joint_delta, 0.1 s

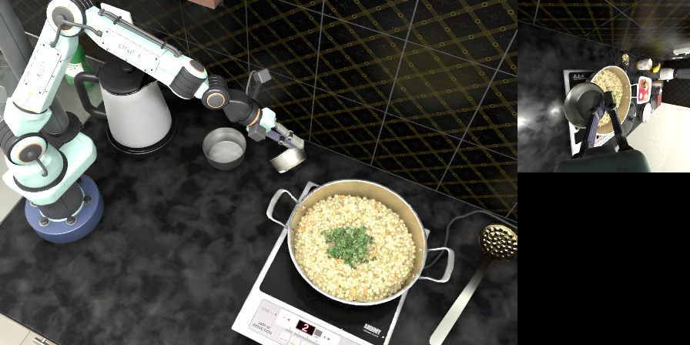R joints -72 34 -55 101 -23 7 112, 442 289 268, 63 34 -70, 63 29 72, 3. Camera 736 -258 1144, -30 44 -85, 84 55 -2

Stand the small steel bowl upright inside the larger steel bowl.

R484459516542457539561497
